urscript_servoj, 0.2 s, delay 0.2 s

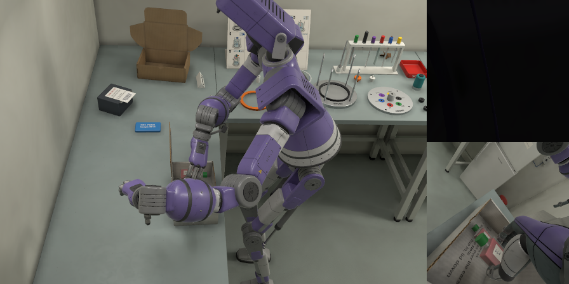R joints 46 5 -62 114 25 -78 -26, 333 158 902, 34 0 -94, -4 100 -1, 42, tips 15 18 124, 21 75 125, 4 75 125, -12 74 122. L joints 62 53 2 64 88 -103 -67, 490 444 1062, 9 -16 -98, -50 85 -18, 96, tips 15 12 123, 21 -104 125, 4 -106 125, -13 -107 122. Torso joints 480. Base. Camera 336 1347 2137, -4 -74 -67, -100 2 4
servoj([0.8048, 0.0952, -1.0784, 1.9848, 0.4447, -1.3656, -0.4469]) # right
rq_move(144) # right
set_thumb([0.015, 0.018, 0.124]) # right
set_index([0.021, 0.075, 0.125]) # right
set_middle([0.004, 0.075, 0.125]) # right
set_ring([-0.012, 0.074, 0.122]) # right
servoj([1.0905, 0.9299, 0.0280, 1.1098, 1.5339, -1.7910, -1.1692]) # left
rq_move(0) # left
set_thumb([0.015, 0.012, 0.123]) # left
set_index([0.021, -0.104, 0.125]) # left
set_middle([0.004, -0.106, 0.125]) # left
set_ring([-0.013, -0.107, 0.122]) # left
set_torso([0.480])
set_base([0.000, 0.000, 0.0000])

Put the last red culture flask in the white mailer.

servoj([0.7220, 0.1388, -1.1219, 1.8255, 0.3923, -1.1299, -0.5100]) # right
rq_move(184) # right
set_thumb([0.015, 0.030, 0.122]) # right
set_index([0.021, 0.070, 0.124]) # right
set_middle([0.004, 0.072, 0.124]) # right
set_ring([-0.012, 0.073, 0.122]) # right
set_thumb([0.015, 0.012, 0.124]) # left
set_index([0.021, -0.105, 0.125]) # left
set_base([0.000, 0.000, 0.0001])
